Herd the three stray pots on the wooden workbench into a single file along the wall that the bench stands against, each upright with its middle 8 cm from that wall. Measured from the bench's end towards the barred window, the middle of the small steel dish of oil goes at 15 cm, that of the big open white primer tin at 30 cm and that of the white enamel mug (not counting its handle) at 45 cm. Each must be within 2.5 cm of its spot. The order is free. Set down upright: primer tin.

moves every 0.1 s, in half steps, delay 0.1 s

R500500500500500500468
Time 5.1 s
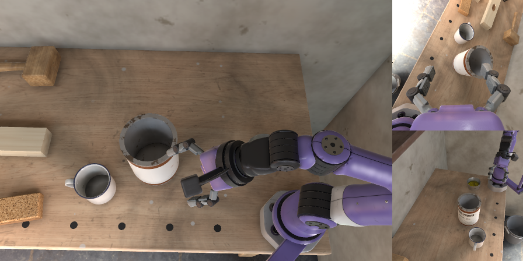C564 R494629291432574505461459582082

R497504505498502500500
R488508514494508499500
R483512520488512497500
R477518527484516496500
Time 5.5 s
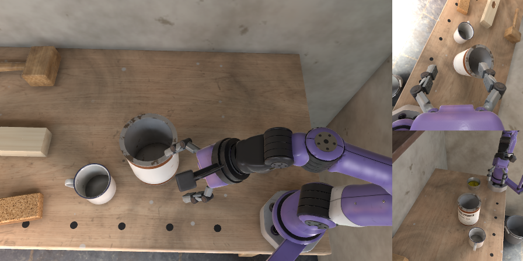C564 R492631293433574505464462585067

R474520529480520497500
R474520531476522498500
R474522531474522498500
R474524529474520498500
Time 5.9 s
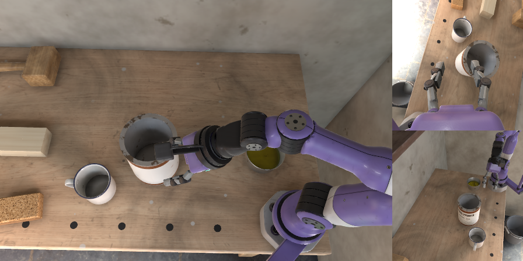C564 R487635300436577502477478595050

R475524527475518500500
R475524525479518501500
R479524519483514502500
R485524511487508501500
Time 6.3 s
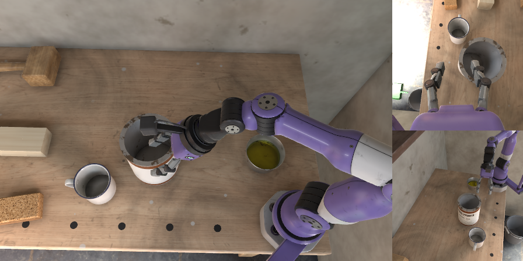C564 R481641306436577497490496599050

R492518506494506500500
hold
hold
R498502500
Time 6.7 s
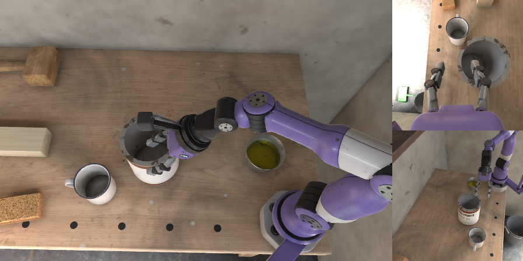C564 R479644307436577496494500600050

R494518500
R489536501
R487550501
R485556500
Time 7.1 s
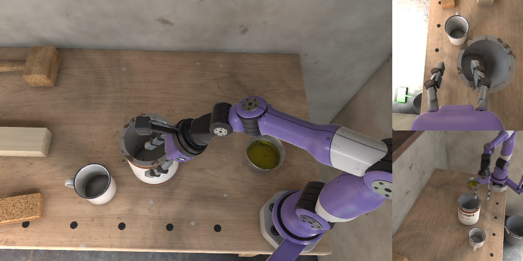C564 R478649307436577496494500600050

R488548499
R492532498
R498516500
hold
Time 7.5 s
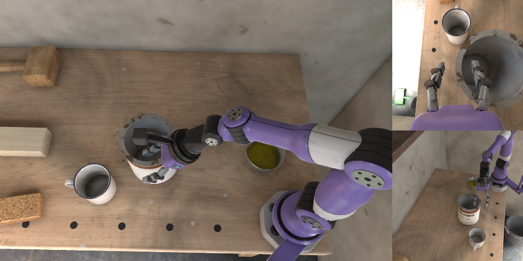C564 R475659307436577496494500600050

R500500500
R500500500500500500460
R500500500500500500460
R500500500500500500460
hold
R500500500500500500460
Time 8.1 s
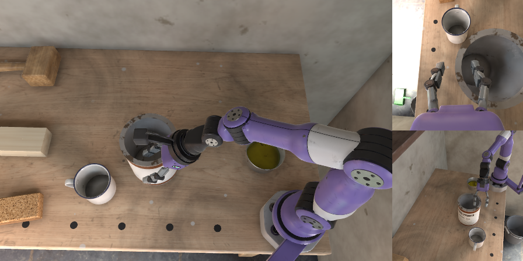C564 R475659307436577496494500600047

R500500500500500500470
hold
hold
hold
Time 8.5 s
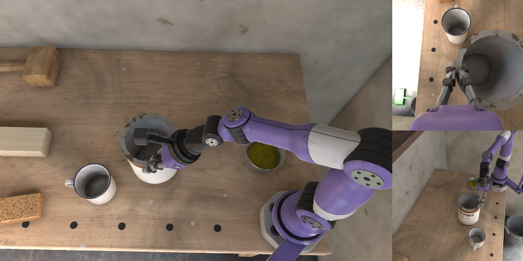C564 R475659307436577496494500600003

hold
R500486500
R499470504
R504458517500506500500
R510456533502512500500
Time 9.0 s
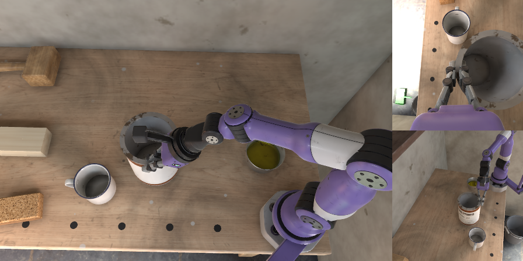C564 R475656307436577496494501600003

R518462558501518502500
R527474583501526502500
R530486594502530500500
R531496598502532499500
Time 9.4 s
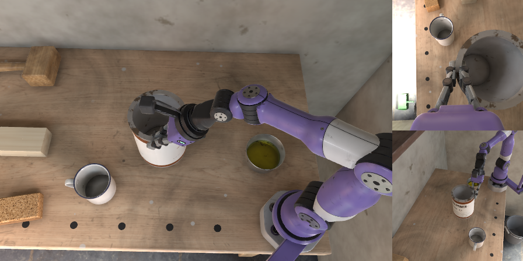C564 R480648320436576504508501600003

R533500601502530500500
R533500601502530500500
R533502601502530499500
R534504601502528499500
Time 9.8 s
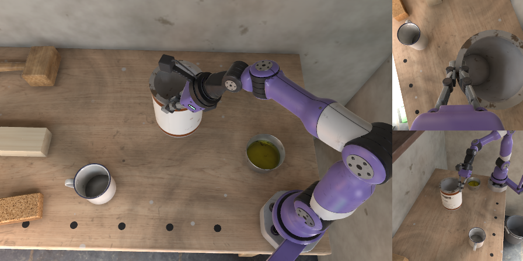C564 R487647341438577518530501595003

R534504601502526500500
R533504601502524500500
R533506599502524499500
R534506597502522499500
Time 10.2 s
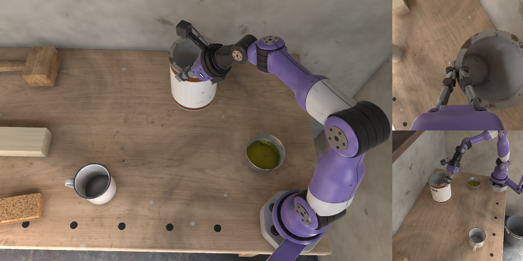C564 R494648364443577530548501588003

R531504590504520501500
R526504579504516501500
R520504559502512499500
R513502538502508499500
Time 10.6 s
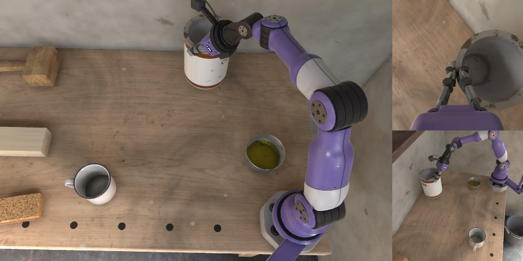C564 R501650383448577538560501580003

R507500520502504500500
hold
hold
hold
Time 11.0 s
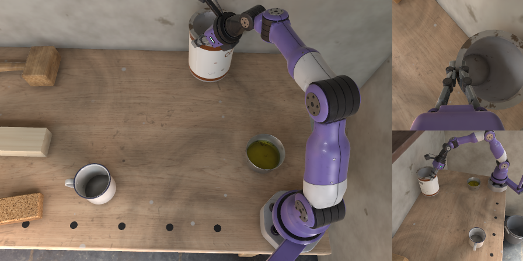C564 R503650388450577540563501578003

R498518500
R499534498
R500534498
R500528500500500498534
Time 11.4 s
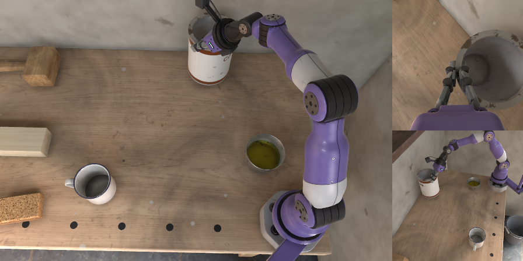C564 R503655388449576540562501578003

R500516500
hold
hold
hold
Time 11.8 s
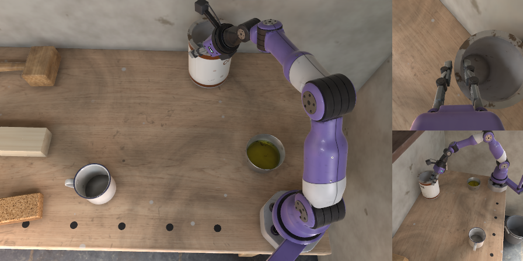C564 R503658388450577540562500578033

hold
hold
hold
R503482497
R508462494
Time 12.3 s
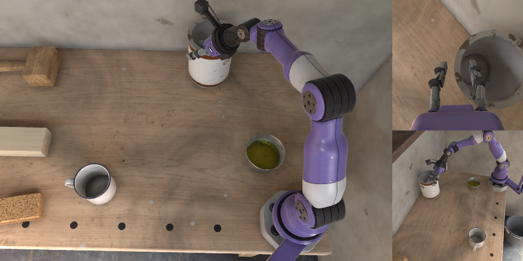C564 R503658388450577540562500578040

R507452487
R503450480500500500503
R490458465500496500500
R476472447500490500500
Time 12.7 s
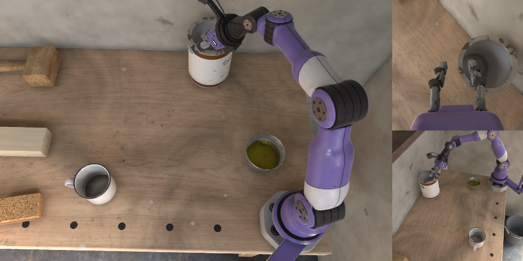C564 R504648385450577541563500578040

R462488429502484500500
R450500418502480500503
R445510414502480499500
R443516414502480499500
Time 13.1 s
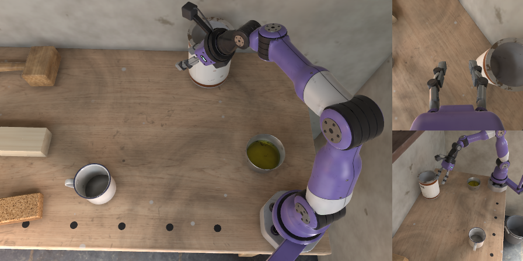C564 R495645368445576535552498585043

R445518414502478500500
R445518414502476500500
R444518412504476501500
R444518412504476501500
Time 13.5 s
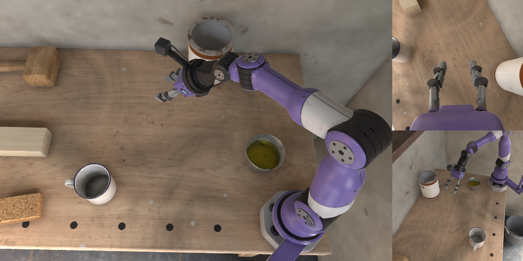C564 R482649349441575528538495592043

R445518414502476500500
R445520414502476500500
R443520414502476500500
R443518414501478502500
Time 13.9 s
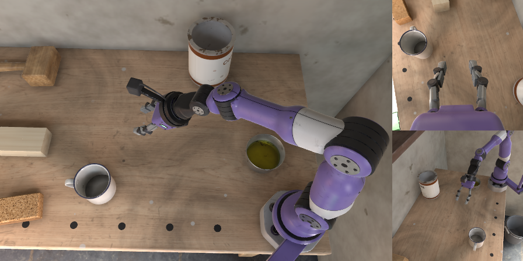C564 R470653330436575519521493598043

R446518412503478503500
R446520412504478501500
R443520414501478502500
R445522416501478502500
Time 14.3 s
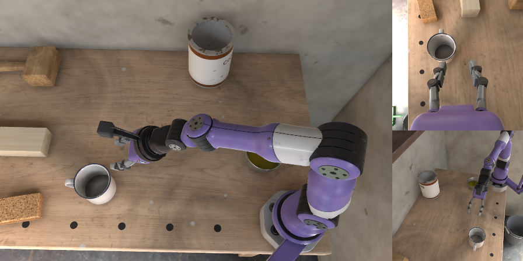C564 R459656313433574512507490599043

R450524426501480502500
R456528437500484502500
R467528459500490502500
R479524478500494500500
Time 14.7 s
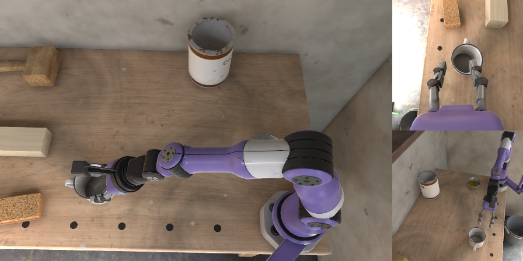C564 R447663295432573502492489599043

R490514491
hold
hold
R500500500
R498504500
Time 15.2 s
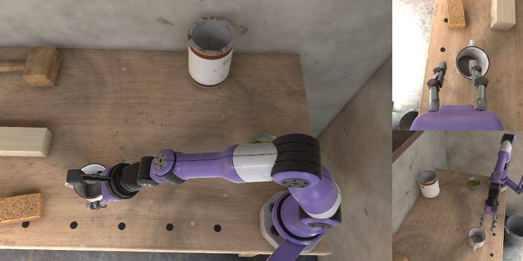C564 R445665294432573501490489599043

R491518502
R484534504
R483548504
R483556502
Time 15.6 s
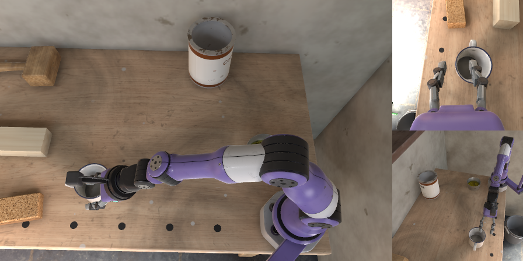C564 R442670294432573501490489599043

R487548501
R492534500
R496518501
hold
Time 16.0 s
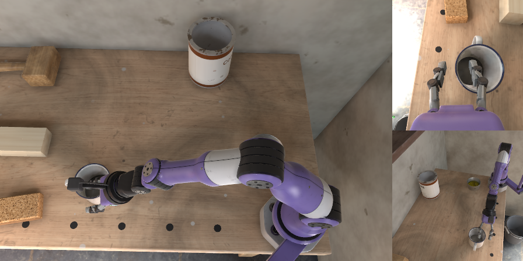C564 R440679294432573501490489599043

hold
R500500500500500500460
R500500500500500500460
R500500500500500500460
hold
R500500500500500500467
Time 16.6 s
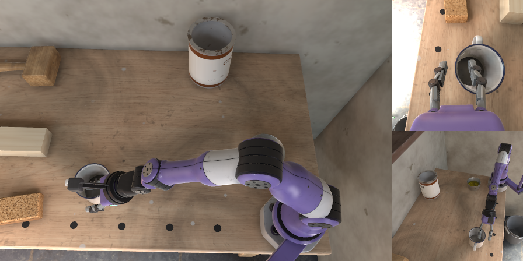C564 R440680295432573501490489599033

hold
hold
hold
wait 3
R500484500
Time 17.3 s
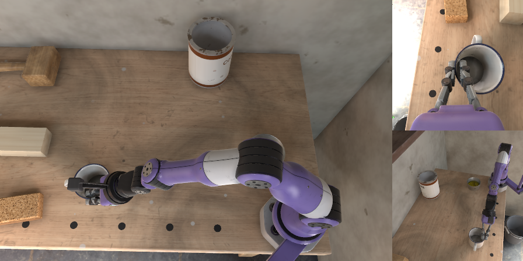C564 R440680295432573501490489599006

R501466502
R505456520500506502500
R511456540501510502500
R518466566502516500500
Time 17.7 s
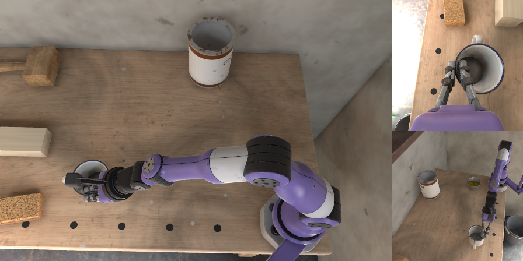C564 R440674296431573502492490599006

R523478588500522500500
R527488599500526500500
R528494604500526500500
R530500604500526500500
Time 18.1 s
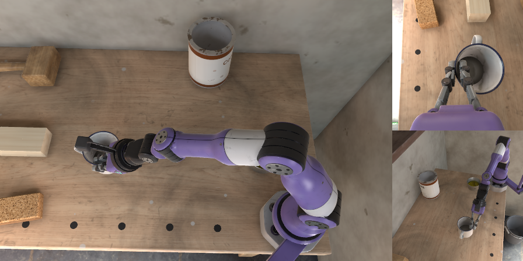C564 R445669311432573511505490599006

R532502605502528499500
R530502604502528499500
R530502604502526500500
R532504605502524500500
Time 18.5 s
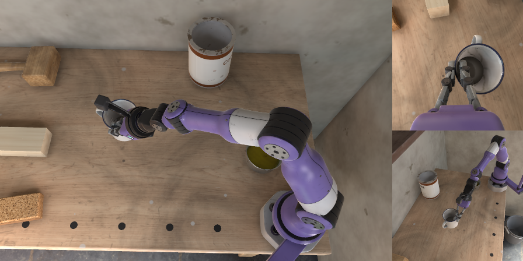C564 R452669338437573526527490596006

R532504605502524500500
R530504604500526500500
R530504604500524500500
R532504605502522500500
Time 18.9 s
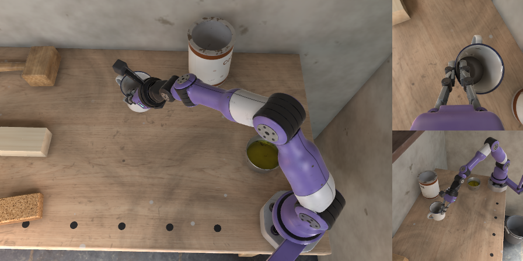C564 R459670361443573537544490589006

R530504602502522500500
R526504593502520500500
R525504582502516499500
R519502563502512499500
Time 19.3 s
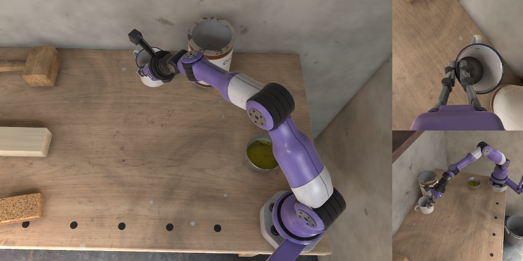C564 R466671383449573545558490581006

R512502542502508500500
R505500522
hold
hold
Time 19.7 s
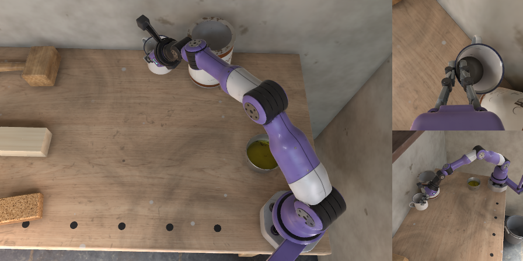C564 R469671393452573549563489577006

R498500500
hold
R500502500
R500512500
R500522500
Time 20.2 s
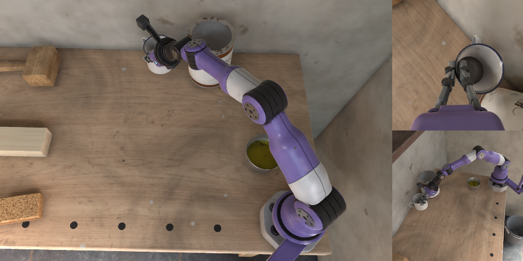C564 R469671393452573549563489577006

R500530500
R500532500
R500526500
R500518498500500500526
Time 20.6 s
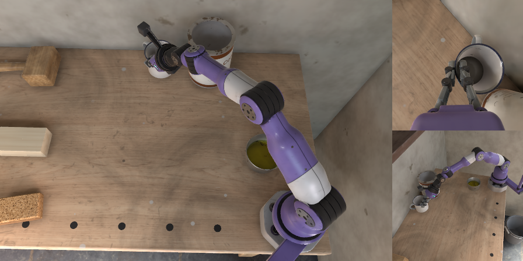C564 R469678393452573549563489577006

hold
R500502500
hold
hold
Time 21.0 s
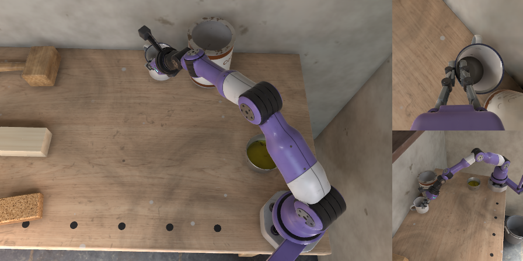C564 R469680393452573549563489577006

hold
hold
hold
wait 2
R505482497
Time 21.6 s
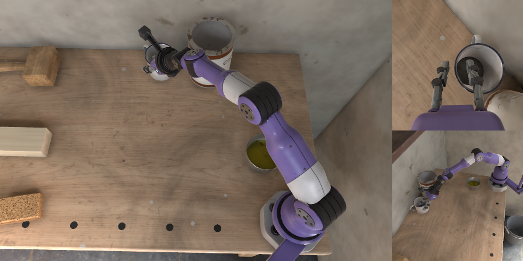C564 R469680393452573549563489577032

R509460490
R513442481500494500500
R517432471498486500512
R524438454496476501500
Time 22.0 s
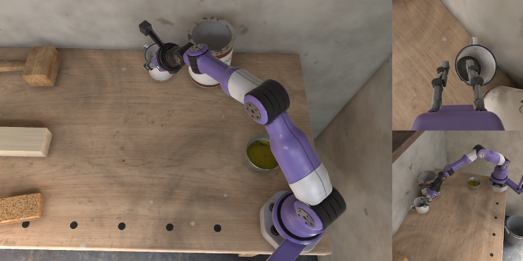C564 R471672391451573549561489578033

R528450439494468500500
R531466434494464500500
R533480434494464499500
R539488435494464499500
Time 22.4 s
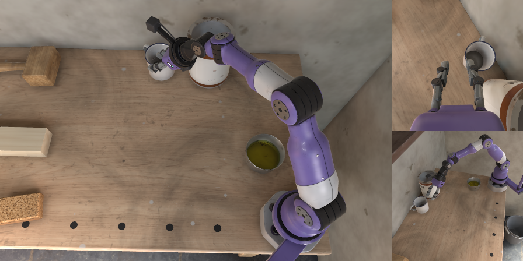C564 R476661381443573537546492588033

R544492439494462499500
R549494442492462498500
R554496448492462498500
R558498450492462498500
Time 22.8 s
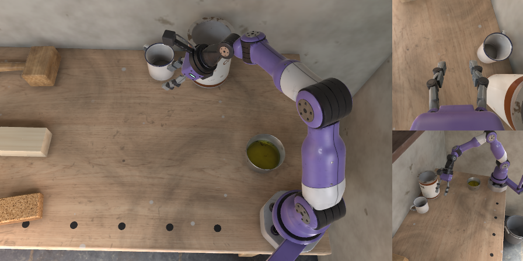C564 R487658365436575515517495598044

R562500451493464496500
R564500452493464496500
R567502453493462496500
R576502453493462494500
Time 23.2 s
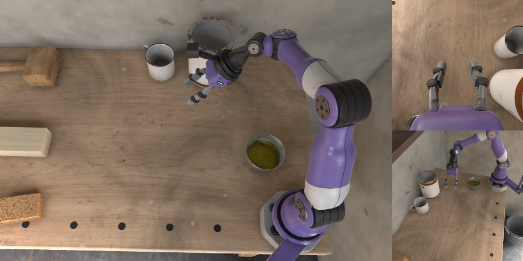C564 R500658354436576494490500599044

R582504452491464494500
R590508454491466494500
R597514460494470492500
R600520471494480492500
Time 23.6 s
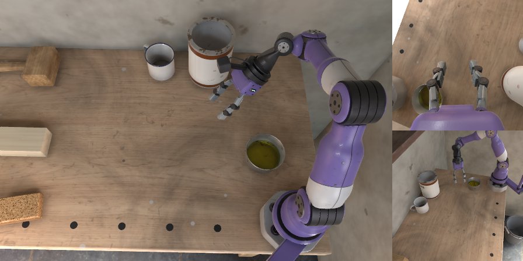C564 R518659344443578474464505593045

R599526483494490492500
R589534491495498495500
R573540496497502495500
R548540498497500495500
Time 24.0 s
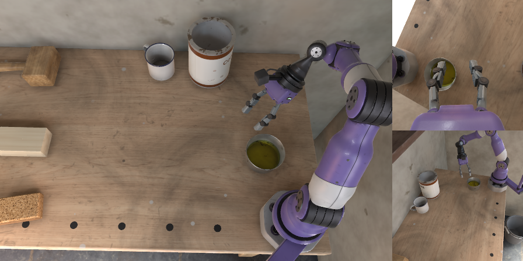C564 R539664340448578466457510590044

R523532498497496495500
R509518498
R502506500
hold
